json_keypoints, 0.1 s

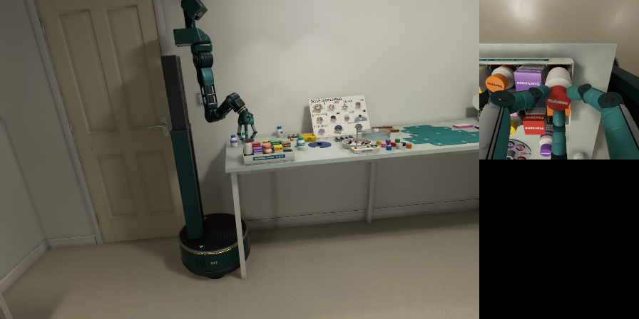R 292 -270 994, 0 0 -100, -85 53 0, 27, tips 0 -23 152, 18 10 152, -20 11 152. Base. Camera 169 -1840 1396, 4 95 -31, 99 -7 -9
{"arm": {"points": [292.0, -270.8, 1113.6, 311.8, -283.2, 993.5, 271.7, -257.8, 993.6], "thumb": [0.0, -22.9, 151.5], "index": [17.7, 10.2, 152.0], "middle": [-19.7, 11.4, 151.9]}, "base": [0.0, 0.0, 0.000]}

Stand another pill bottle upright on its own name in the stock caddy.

{"arm": {"points": [291.5, -270.2, 1090.7, 305.1, -278.8, 970.6, 277.6, -261.4, 970.7], "thumb": [0.0, -11.6, 146.5], "index": [1.7, 0.8, 143.5], "middle": [-3.7, 2.0, 143.4]}}
